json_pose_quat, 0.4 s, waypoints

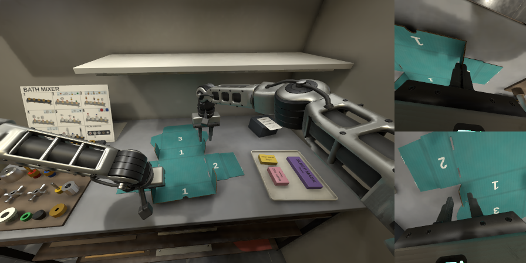R 572 -112 896, -7 0 -100, 0 100 0, 34. L 387 108 867, 34 1 -94, -1 100 1, 2. Base. Head -8 38. Camera 125 -12 1292, 78 -11 -62, -14 -99 0
{"right": {"position": [0.572, -0.112, 0.896], "rotation": [0.036, 0.000, -0.999, 0.001], "gripper": 0.034}, "left": {"position": [0.387, 0.108, 0.867], "rotation": [0.175, -0.003, 0.985, 0.004], "gripper": 0.002}, "base": [0.000, 0.000, 0.000], "head": [-0.140, 0.664]}

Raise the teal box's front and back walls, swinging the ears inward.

{"right": {"position": [0.572, -0.112, 0.857], "gripper": 0.000}, "left": {"position": [0.407, 0.107, 0.869], "rotation": [0.017, 0.000, 1.000, 0.003], "gripper": 0.000}}
